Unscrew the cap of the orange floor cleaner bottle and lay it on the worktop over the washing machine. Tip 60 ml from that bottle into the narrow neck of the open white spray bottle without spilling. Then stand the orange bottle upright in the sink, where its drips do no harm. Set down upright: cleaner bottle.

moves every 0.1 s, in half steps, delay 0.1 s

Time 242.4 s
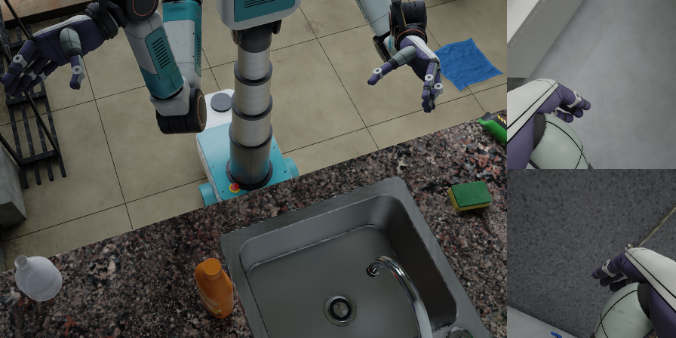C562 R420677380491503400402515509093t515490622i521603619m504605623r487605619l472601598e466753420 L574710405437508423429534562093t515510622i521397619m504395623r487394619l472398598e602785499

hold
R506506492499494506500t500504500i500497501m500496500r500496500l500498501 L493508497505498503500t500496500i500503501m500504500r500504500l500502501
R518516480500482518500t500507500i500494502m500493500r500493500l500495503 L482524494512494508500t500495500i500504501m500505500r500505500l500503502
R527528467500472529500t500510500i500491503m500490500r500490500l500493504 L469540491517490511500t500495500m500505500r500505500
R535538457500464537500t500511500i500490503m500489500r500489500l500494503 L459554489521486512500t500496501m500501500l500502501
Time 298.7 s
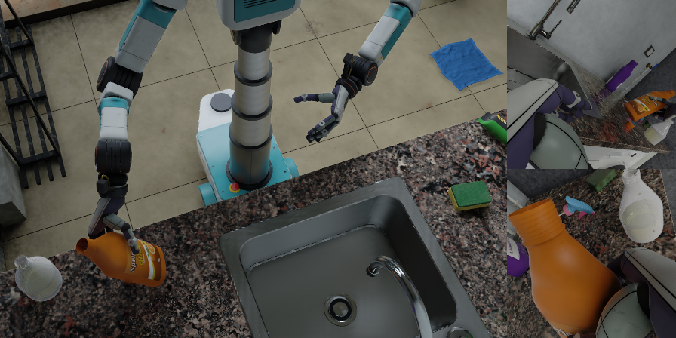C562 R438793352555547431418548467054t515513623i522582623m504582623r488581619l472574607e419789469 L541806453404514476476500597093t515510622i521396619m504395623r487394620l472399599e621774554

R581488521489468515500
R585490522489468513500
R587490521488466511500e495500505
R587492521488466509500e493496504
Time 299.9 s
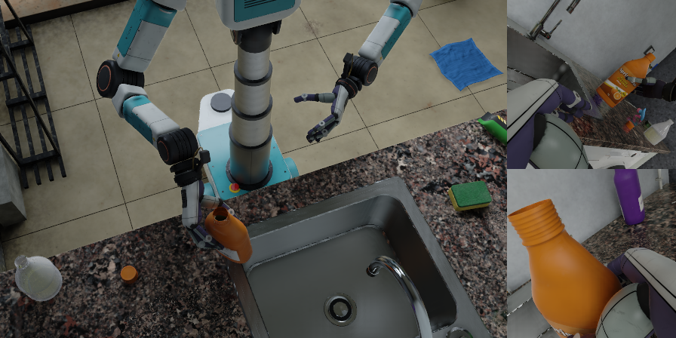C562 R496791365580553470459510409054t516513623i521581623m504581623r488580619l472573607e421789466 L541806453404514476476500597093t515510622i521396619m504395623r487394620l472399599e621774554

R596492515489464507500e516486455
R599492512491464506500e523484450
R603494509493464506500
R606494507493464504500
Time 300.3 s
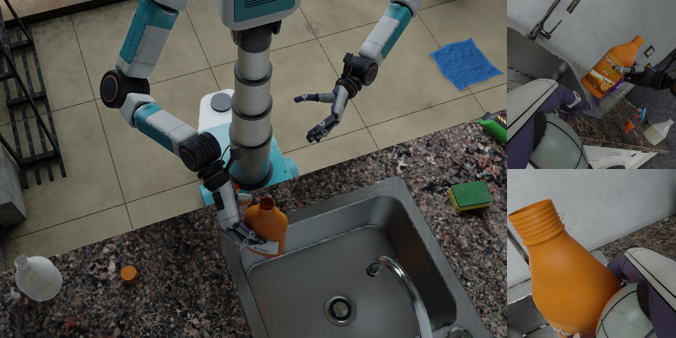C562 R521790369583556492489502401054t516512623i521581623m504581623r488580619l472573607e427786456 L541806453404514476475500597093t515510622i521396619m504395623r487394620l472399599e621774554

R608496504494464501500
R607496502498464500500
R607498500500464500500
R608498498500464500500
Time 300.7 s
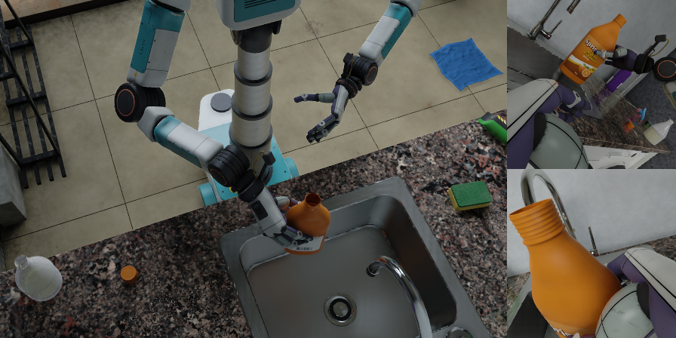C562 R542791370582557510513500401054t516512623i521581623m504581623r488580619l472573607e439783443 L541806453404514476475500597093t515510622i521396619m504395623r487394620l472399599e621774554

R610498495500464498500
R610498495500466498500
R608508496500466500500
R603522495500468500500
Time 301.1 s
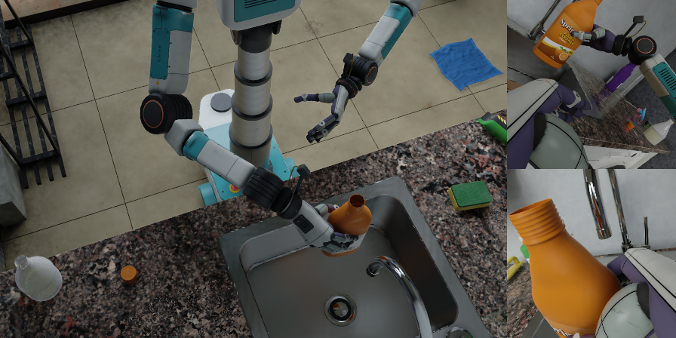C562 R565793369576557532539500408054t516512623i521581623m504581623r488580619l472572607e460776433 L541806453404514476475500597093t515510622i521396619m504395623r487394620l472399599e621774554

R585546493500474500500
R564566494502478502500
R540572495502486502500
R524564497502492502500
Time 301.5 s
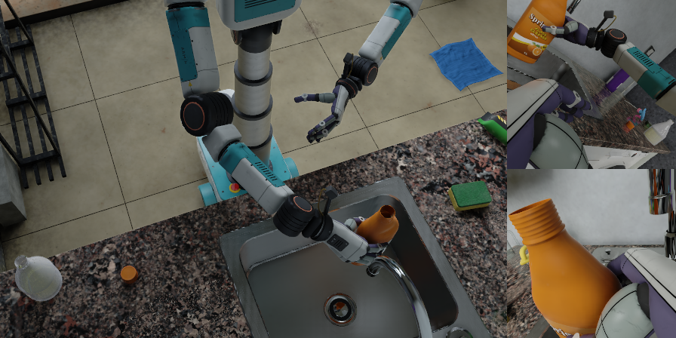C562 R580806368569557544554501416054t516512623i521581623m504581623r488580619l472572607e483770431 L541806453404514476475500597093t515510622i521396619m504395623r487394620l472399599e621774554

R510552498500496502500
R506534499500496502500
R502516500
R502500502500500500500
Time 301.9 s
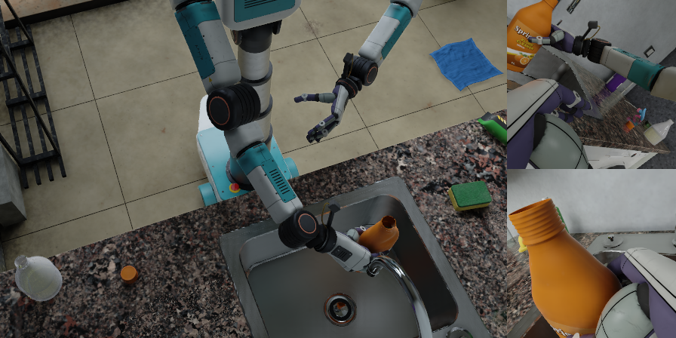C562 R582816368567557547556502417054t516512623i521581623m504581623r488580619l472572607e496762431 L541806453404514476476500597093t515510622i521396619m504395623r487394620l472399599e621774554

R498496500
hold
hold
hold
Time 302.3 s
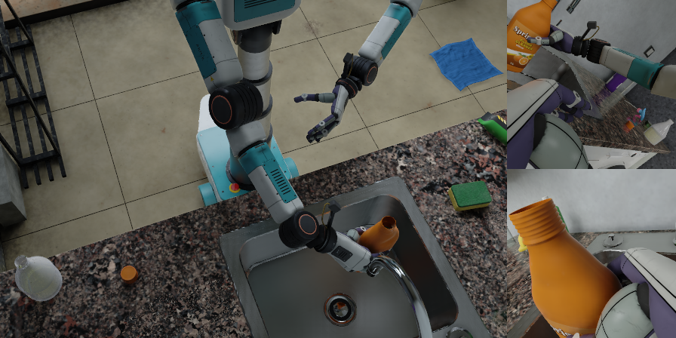C562 R581816368567557547556502417054t516512623i521581623m504581623r488580619l472572607e496762431 L541806453404514476476500597093t515510622i521396619m504395623r487394620l472399599e621774554

R498496500t503551477r500494500
R498498498500500502500
hold
hold
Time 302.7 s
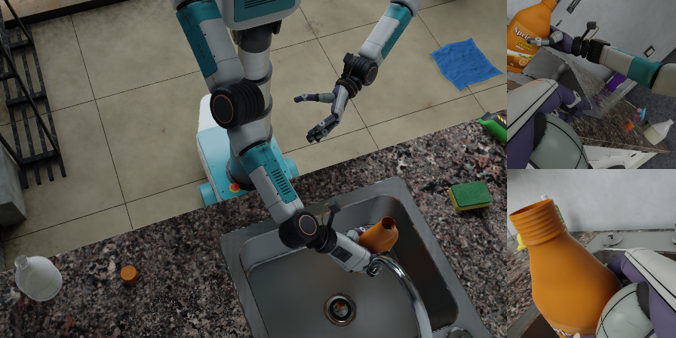C562 R581816368567558547556503417054t515512623i521581623m504581623r487580620l472573607e497761431 L541806453404514476476500597093t515510622i521396619m504395623r487394620l472399599e621774554

hold
hold
R498498500 L498502502
R498508500e498516500 L498512502e500512500
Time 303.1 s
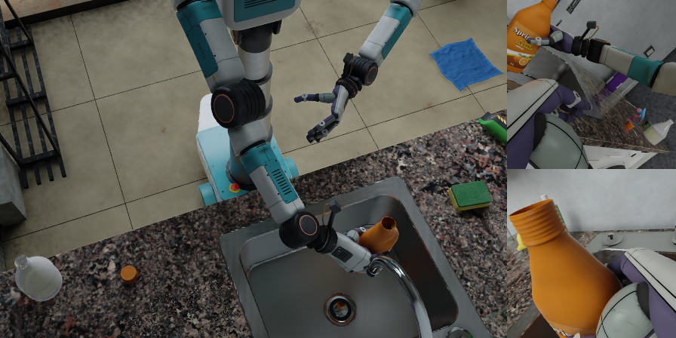C562 R581816368567558547556503417054t515512623i521581623m504581623r487580620l472573607e497760431 L541806453404514476476500597093t515510622i521396619m504395623r487394620l472399599e621774554

R500522500e495540503 L498526502e503526497
R498540500e498550502 L498540500e505536495
R500546498e514528497 L500550500e505540493
R500548500e513526495 L500552502e503542493
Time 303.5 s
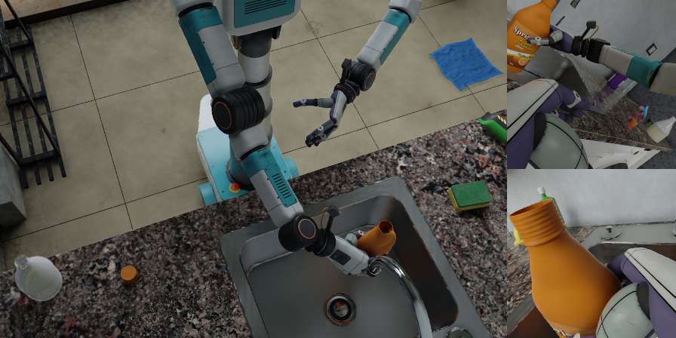C562 R581825368567558547556503417054t515512623i521581623m504581623r487580620l472573607e498768431 L541815453404514476476500597093t515510622i521396619m504395623r487394620l472399599e621782553

R500540502e500546500 L498544502e503540495
R498534498e493556504 L498538502e503536497
R498534498e493558504 L498536502e503536497
R500534500e495556503 L500538500e503538497
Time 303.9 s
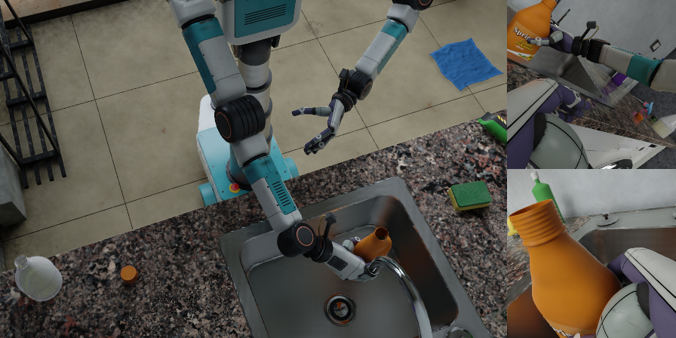C562 R581834368567558547556503417054t515512623i521581623m504581623r487580620l472573607e498780431 L541825453404514476476500597093t515510622i521396619m504395623r487394620l472399599e622790552

R500536500e497556505 L500540500e503538495
R498534498e497560505 L498538502e505538497
R498532500e495564507 L498536502e506538499
R498526500e494566510 L498528502e506534499
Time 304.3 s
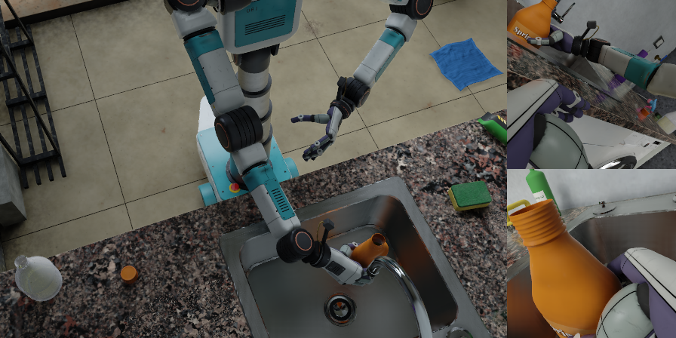C562 R581843368567558547556503417054t515512623i521581623m504581623r487580620l472573607e497793433 L541833453404514476476500597093t515510622i521396619m504395623r487394620l472399599e623798551

R500510500e496550509 L498516500e506524499
Le504508499
L500498502
hold
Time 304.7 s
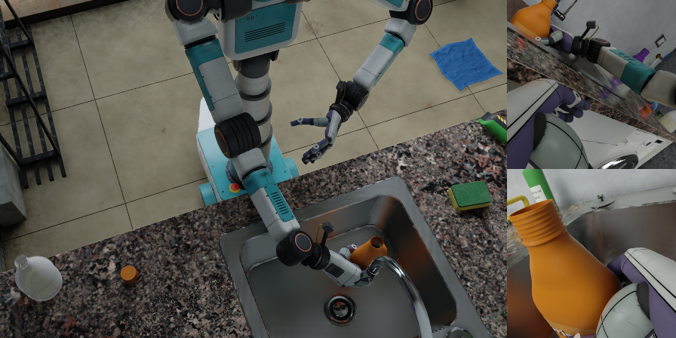C562 R581845368567558547556503417054t515512623i521581623m504581623r487580620l472573607e496799434 L541835453404514476476500597093t515510622i521396619m504395623r487394620l472399599e624801551

hold
hold
R498496500
R496498501500500498500
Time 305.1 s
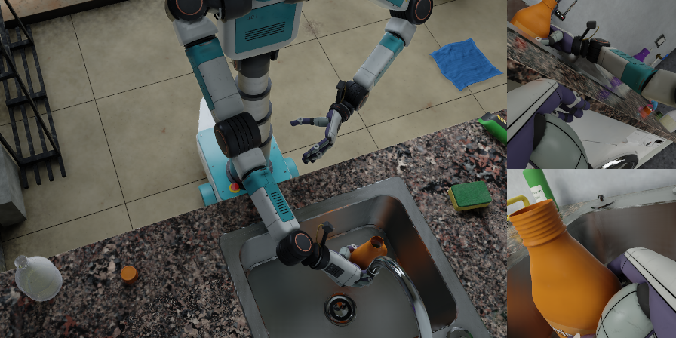C562 R581845368567558547556503417054t515512623i521581623m504581623r487580620l472573607e496799434 L541835453404514476476500597093t515510622i521396619m504395623r487394620l472399599e624801551

R496502501
R496506501
R498504500
R500504500
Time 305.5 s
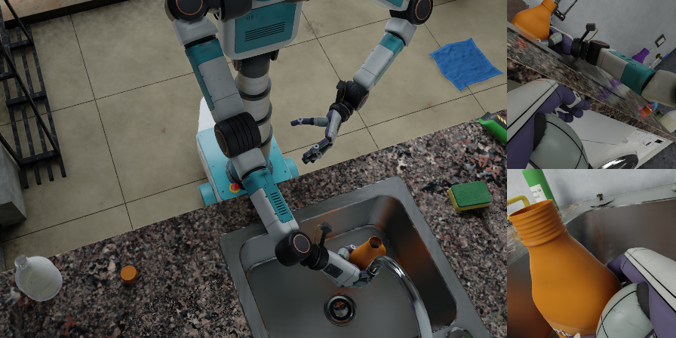C562 R581847368567557547556502417054t515512623i521581623m504581623r487580620l472573607e497798434 L541835453404514476476500597093t515510622i521396619m504395623r487394620l472399599e624801551

R500504500e498490492
R498506502e496494493
R498496500500500500500
R498494500
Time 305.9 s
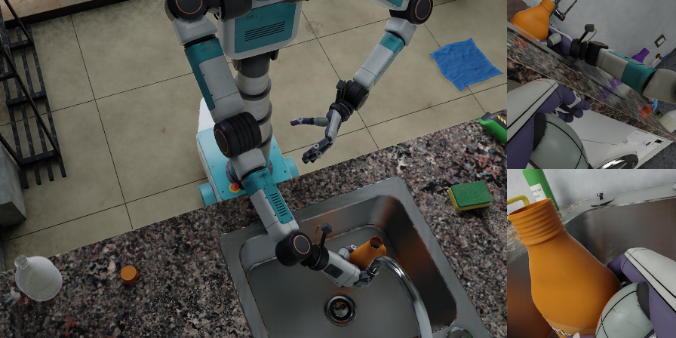C562 R581847368567557547556502417054t516512623i522581623m504581623r487580620l472572607e496797433 L541835454404514476476500597093t515510622i521396619m504395623r487394620l472399599e623801551

hold
hold
hold
hold
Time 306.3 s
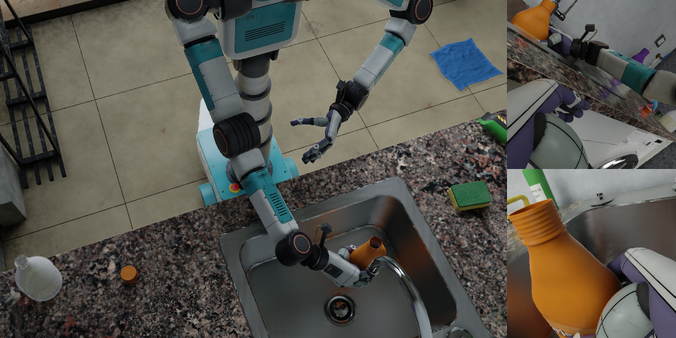C562 R581847368567557547556502417054t516512623i521581623m504581623r487580620l472572607e496798433 L541835453404514476476500597093t515510622i521396619m504395623r487394620l472399599e624801551

R500498500t504549480i499470494m501482496l501498500
Rt501523495i499486499m500491499r500497500l500499500
R498498500t499500500i500501500m500501500r500501500l500501500
Rt500499500
